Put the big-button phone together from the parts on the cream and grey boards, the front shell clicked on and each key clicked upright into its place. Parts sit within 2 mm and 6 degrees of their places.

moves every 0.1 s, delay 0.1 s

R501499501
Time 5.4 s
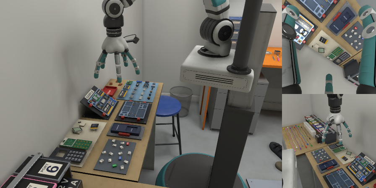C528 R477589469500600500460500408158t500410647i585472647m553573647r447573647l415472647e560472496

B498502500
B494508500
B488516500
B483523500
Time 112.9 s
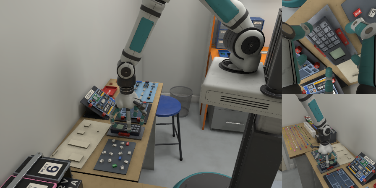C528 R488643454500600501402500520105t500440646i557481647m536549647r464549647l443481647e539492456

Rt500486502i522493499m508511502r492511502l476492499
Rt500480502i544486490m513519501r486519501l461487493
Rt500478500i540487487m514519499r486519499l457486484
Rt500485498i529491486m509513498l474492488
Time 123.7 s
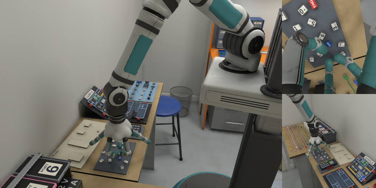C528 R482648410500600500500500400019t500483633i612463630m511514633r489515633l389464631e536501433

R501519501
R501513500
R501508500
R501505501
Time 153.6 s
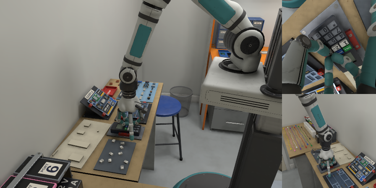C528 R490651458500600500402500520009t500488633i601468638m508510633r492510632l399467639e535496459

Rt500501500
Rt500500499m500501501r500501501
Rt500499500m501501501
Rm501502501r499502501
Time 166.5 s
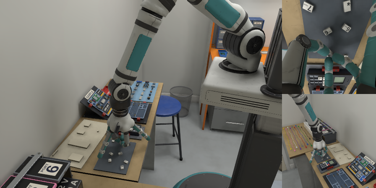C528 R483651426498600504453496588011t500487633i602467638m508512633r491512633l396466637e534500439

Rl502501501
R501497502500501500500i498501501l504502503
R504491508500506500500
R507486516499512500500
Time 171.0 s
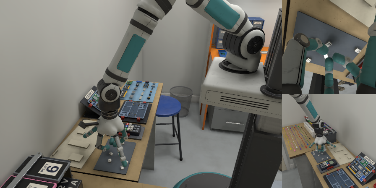C528 R473648417496600500566503575015t500485633i612463630m509512633r491513633l387463629e532504436

R501519501
R501513501500499501500
R502508501
R502505500
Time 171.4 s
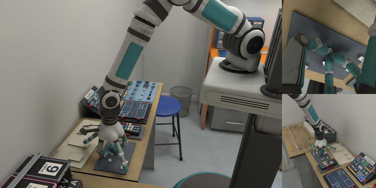C528 R473656417496600499563503577015t500485633i612463630m509512633r491513633l387463629e529508436

hold
hold
Rt500502500i501500499m499498500r501498500
Rt500505500m497496500r503496500
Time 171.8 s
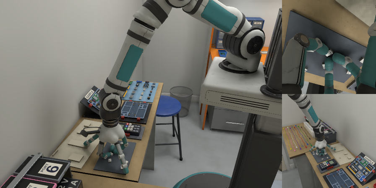C528 R473657417496600499563503577015t500485633i612463630m509512633r491513633l387463629e529509435

Rt500505500m497496500r503495500
Rt500506499m496495499r503495499
Rt500501499m499498499r501499499
Rt500503497i500500499m498497496r502497496l503501503
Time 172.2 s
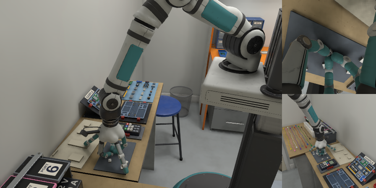C528 R473656417495600499563503577008t500488634i611464631m507510635r493510635l387463629e529509435

Ri498501502l505502504
R501496501i497501502r502497497l506502505
R501492501i498501502l506502505
R501486500
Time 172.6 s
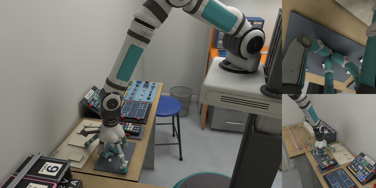C528 R473656417496600499563503577008t500488633i608465634m507510633r492510633l392465633e529508436

R501483500i496501503l505501504
R501487500t500503498i499500501m498498498r502498498l505501504
hold
Ri500500499l502501501
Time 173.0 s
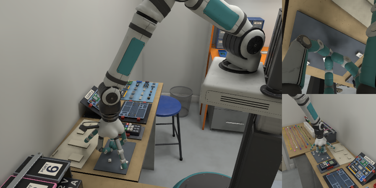C528 R473651417495600499563503577008t500488633i606466636m508510633r492510633l398466638e532505436

Ri500500499
R502498502500499500500i499500500
R504492506501492500500i497501502
R507486513501483500500
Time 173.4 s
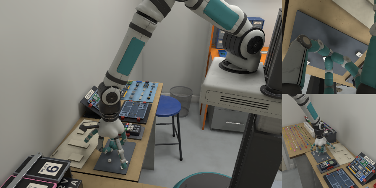C528 R473651417496600499563503578009t500488633i605466635m508510633r492510633l399467638e532504436

R511488522501470500500
R515495529501459499500
R516499531502455499500
R516499531502455499500i498501501
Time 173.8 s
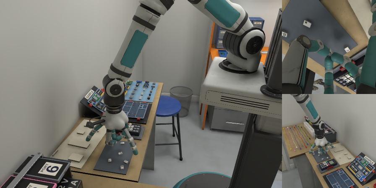C528 R477647426496600499526502596009t500488633i602467638m508510633r492510633l399467638e534499441

R516499531502455499500l501500501
R516499531501455499500i498500501
R516499531501455499500
R516499531501455499500
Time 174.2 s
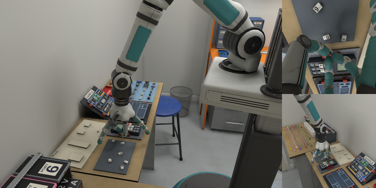C528 R484647439498600500461499592009t500488633i600468639m508510633r492510633l399467639e536496448

R516499531501455499500
R516500531501455499500
R514502527501462499500
R510506520500472499500
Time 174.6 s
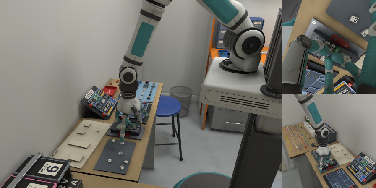C528 R491647454500600500409500541008t500488633i599467639m508510633r492510633l400467639e537493457

R506508511500483500500
R503507504501493500500
R502505501501498500500
R501503500i501500500
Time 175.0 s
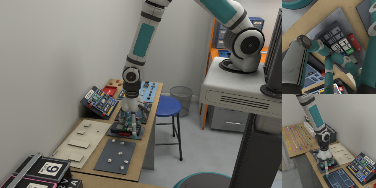C528 R493650458500600500402500521008t500488633i599467639m508510633r492510633l400467639e536495458

Rt500502499m499499500r501499500
Rt500500499i499500500m500500501r500500501
Rt500499500i499500500m500501501r500501501
Rm501501500r499502500
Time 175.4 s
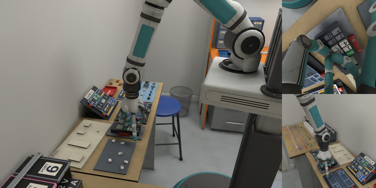C528 R493651457500600500402500521008t500488633i600467639m508509633r493510633l400467639e535495458

Rt500499500m501502500
Rt500498500m502503501r498503501
Rt500497500m503504502r497504502
Rm503504502r497504502
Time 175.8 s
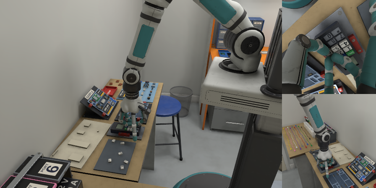C528 R493651457500600500402500521010t500486633i599467639m508510632r492510632l400467639e535495458

Rm503504502r497504502
hold
R503498500m502503502
R507493499
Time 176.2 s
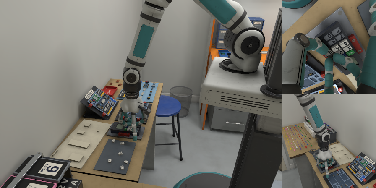C528 R493651458500600500402500521017t500484633i599467639m510513632r490514633l400467639e536495458

R508492499
Ri505499497m499499500r501499500l495498496
Ri509497494m498498499r502498499l491497493
Ri510497493l490497492
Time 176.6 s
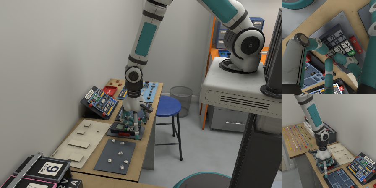C528 R496649457500600500402500521019t500484633i602466637m511514634r489515634l398466637e537493458

Rt500500499i507498494m499499499r501499499l492498494
R500497493499502500500t500498499i505499496m501501499r499501499l495499496
R498495481499504500500
R496496466500507500500t500499500r499501500
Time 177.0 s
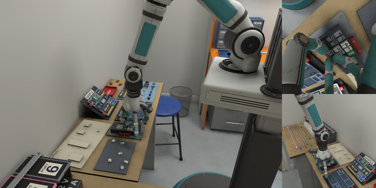C528 R495649456500600500402500522017t500484633i611464631m510513633r491513633l388464630e537493457

R495498452500510500500l498499498
R494499444500512500500
R493499441500513500500
R494499442500512500500l499500499
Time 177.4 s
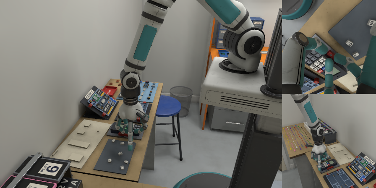C528 R492648437500600500406500535019t500483632i612464630m511514632r490514633l388464630e538494446

R494499442499512501500i500500499
R495499449499511501500
R496499460499509500500l498499498
R497499475499506500500
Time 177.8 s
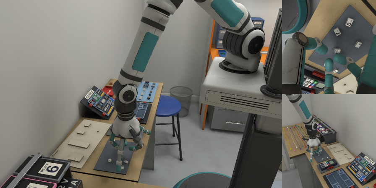C528 R489648410500600501415500553019t500483632i612464629m511514632r490514633l389464631e538499431

R500499490i500500501l498499498
hold
Ri500500501
hold
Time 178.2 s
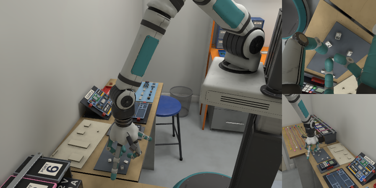C528 R488648406500600500417500556019t500483632i613463629m511514632r490514633l387463629e538499430

R501505501
R501515501500499500500i501500499
R501519501
R501516501i502499498
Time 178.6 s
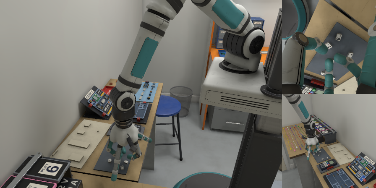C528 R488651406500600500417500555019t500483632i611464631m511514632r490514633l387463629e537502429

R501510501
R501506501
R501503501i500500499
hold
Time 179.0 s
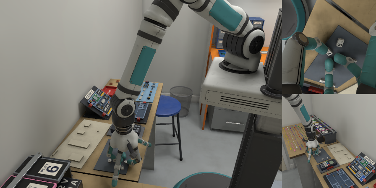C528 R488656406500600500416500555019t500483632i613463629m511514632r490514633l387463629e534505428

R501499500
Rt500502500m499499500r501498500
Rt500505500i501500500m497496500r503496500
Rr503496500
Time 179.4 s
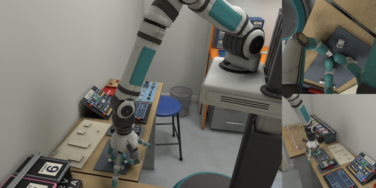C528 R488657406500600500416500555018t500484633i612463629m510514633r490514633l387463629e534506428

Rt500505500m497496500r503496500
Rt500501500m499500500r503496500
Rt500502499m499499499r501499499l501500500
R501499501t500503497i497501503m498498497r501498497l503501503
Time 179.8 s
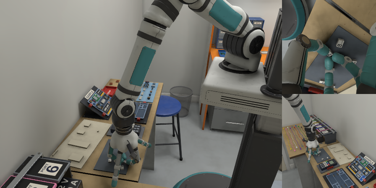C528 R488656406500600500416500555011t500487633i613463629m508512634r493510634l387463629e534506428

R501496501i495501504m498497497l505502504
R501492500i495502505l506502505
R502486500i496501504m499497498r501499499l506502505
R502483501i495502504l506502505
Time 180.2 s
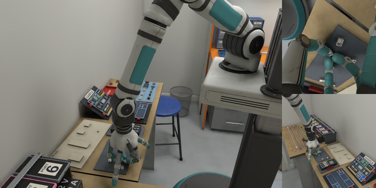C528 R488655406500600500416500555011t500487633i609465633m508512633r492511632l392465633e535505428

R501488501t500502498i498501502l505502504
Rl503501502
hold
R501499500i502499498l501500500
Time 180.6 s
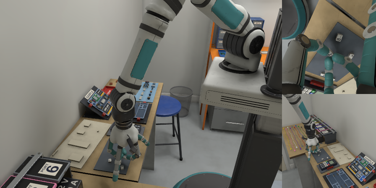C528 R488651406500600500416500555011t500487633i604466637m508512633r492511632l398467638e537502429

R501497502500498500500
R502490507500492500500
R503486513500483501500
R505490522500470501500
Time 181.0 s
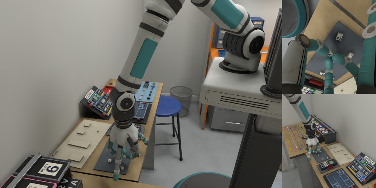C528 R488648408500600500412500548011t500487633i603467638m508512633r492511632l399467638e538499431

R506496530500460501500
R506499534500457501500
R507499535501456501500t500503498m499496498
R507499534502455501500i503499498l501500501
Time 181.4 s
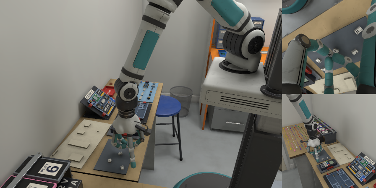C528 R490647420498600499400498492011t500487633i603467638m508512633r492511632l399467638e539495439

R506499534502454501500
R506499534501454500500
R507499534501455500500
R506499534502456501500
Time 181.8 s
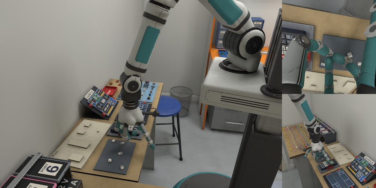C528 R493647435498600500427498431011t500487633i605466636m509512633r492511632l400467639e539493447

R506500532502458501500
R505504524502467501500
R504508516501478500500
R503508508501489500500
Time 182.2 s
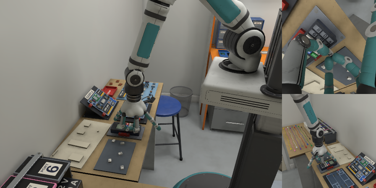C528 R494648446496600500470499405011t500487633i606466636m509512633r492511632l400467639e539492451

R501506502
R501503500t500502498r501500500
R501502500t500502499m499497498r501500500
Rt500501500m499500500r500499500
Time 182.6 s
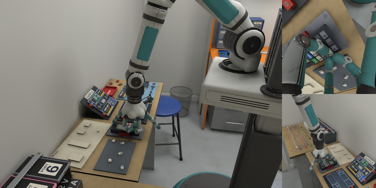C528 R495651448497600501479500402011t500487633i606466636m509511633r492511633l400467639e537494452

Rt500499500m500501500r499500500
Rm500502500r499501500
Rt500498500m501502500
Rt500498500m501502500r499502501
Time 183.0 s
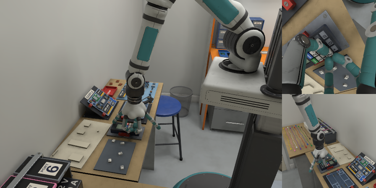C528 R495651448497600501479500402012t500486633i606466636m509512633r492511632l400467639e536495452

Rt500497500m502502500r498503501
Rm501502500r497504501
Rr497504501
hold
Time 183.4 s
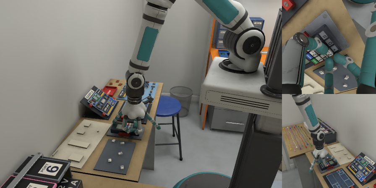C528 R495651448497600501479500402018t500483633i606466636m510514633r491513632l400467639e536495452

R500498501
R497494502
R495491502i501500499r499501501l498500499
R497493501i504499497r500499500l493498495
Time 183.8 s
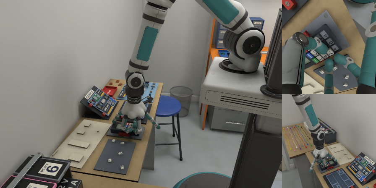C528 R494650448496600501479500402020t500482633i606466636m510515633r489515632l400467639e537494453

Ri505498495m500499500l491497493
Ri505498495r501499500l491497493
Ri504499496l494498495
R500498499500502500500t500502500i503499497m499498500r501499500l496499496
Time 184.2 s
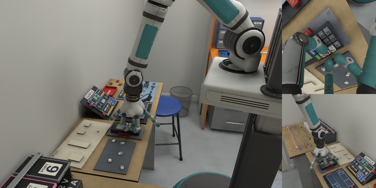C528 R493649448497600501479500402019t500483633i610464631m511514633r489514633l390464632e538493453

R499496491499507500500t500502499i501500499m499499499r501499499l499500499
R498495480499514500500t500503498i497501503m498498498r501498498l501500501
R496497467499523500500t500501500i501500500m499499500r500499500l497499497
R495499459499530499500t500502499i498501502m499498499r501499499l499500499
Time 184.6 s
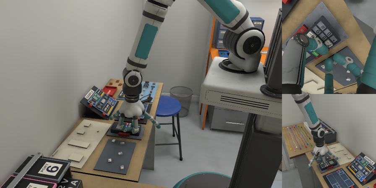C528 R492648444497600500469499405016t500485632i611464630m510513632r490513632l391464632e538493450

R494499455499533499500i494502505r501499500l501501501
R494499455499533499500t500499501i501499499m500500501r501500501l496499496
R494499455499533500500r500500501l496499496
R494499455498534500500l496499496
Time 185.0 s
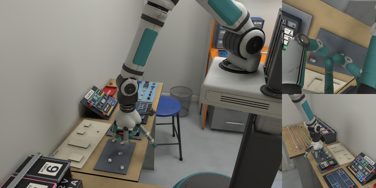C528 R489648423498600501425499434014t500485632i610464632m509512632r491513632l391465633e538497437

R494499455498534499500l498499498
R494499457499532499500
R496499465499526500500
R497498474499519500500l496499496
